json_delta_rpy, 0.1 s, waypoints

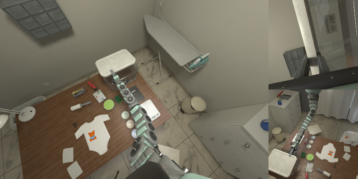R 798 -94 1061, 98 0 -20, -20 1 -98, 23. Base. Head -31 69. Camera 267 -29 1833, 31 -19 -93, -52 -85 0

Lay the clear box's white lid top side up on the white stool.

{"arm": {"position": {"x": 2.4, "y": 0.8, "z": 12.3}, "rotation": {"roll": -0.4, "pitch": -4.3, "yaw": 0.1}, "grip": 0.00}, "base": {"forward": 0.5, "left": 0.2, "turn_left": 0.0}}
